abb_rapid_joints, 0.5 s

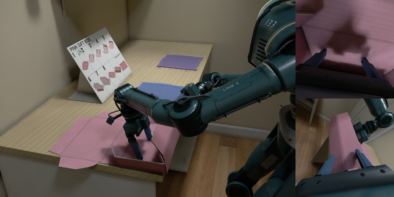R joints -2 27 -33 120 -135 39 -82, 389 -8 884, 50 77 -40, 63 -1 77, 65. L joints 60 20 -72 63 73 -97 38, 485 142 817, -30 1 -95, -2 -100 0, 110. Torso joints 428. Base. Camera 221 987 1441, 25 -86 -44, -96 -27 -2
T_ROB_R: MoveAbsJ [-1.5,26.8,-33.1,119.8,-134.8,38.7,-82.4], vmax, fine, tool0;
T_ROB_R: g_MoveTo 65.2;
T_ROB_L: MoveAbsJ [60.0,20.0,-71.9,62.7,73.1,-97.0,38.5], vmax, fine, tool0;
T_ROB_L: g_MoveTo 109.8;
Set_torso [428.1];
Set_base [0.0,0.0,0.0];

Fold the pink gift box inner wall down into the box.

T_ROB_R: MoveAbsJ [-1.4,25.6,-32.7,119.5,-137.2,40.5,-80.9], vmax, fine, tool0;
T_ROB_L: MoveAbsJ [59.3,19.7,-72.3,61.5,72.9,-96.2,37.3], vmax, fine, tool0;
T_ROB_L: g_MoveTo 110.0;
Set_torso [427.2];
